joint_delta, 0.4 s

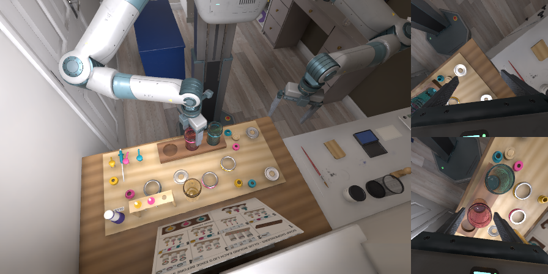R joints 48 46 -76 124 57 -91 -41, 437 -213 962, 0 0 -100, 91 42 0, 86. L joints 61 46 -83 126 65 -91 54, 449 199 1020, 0 0 -100, 42 91 0, 128. Torso joints 929. Base. Camera 838 -274 1656, -47 15 -87, 20 98 5

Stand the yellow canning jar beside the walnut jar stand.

R528498548504552455616500 B500500500
